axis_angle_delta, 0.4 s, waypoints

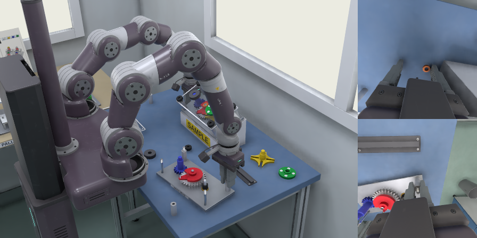R 369 -263 55, 0 -1 -100, 17 -99 1, 17. L 556 246 13, 1 0 -100, 0 -100 0, 73. Base. Camera -290 -1153 998, 41 74 -54, 86 -51 -4

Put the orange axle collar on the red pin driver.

right position: -0.1 0.0 -0.1; rotation: 0.92 -0.40 0.03 0.7; gripper: 0.0
left position: 0.0 0.0 0.0; rotation: -0.55 0.82 0.17 0.3; gripper: 1.5
base: 0.0 0.0 0.0
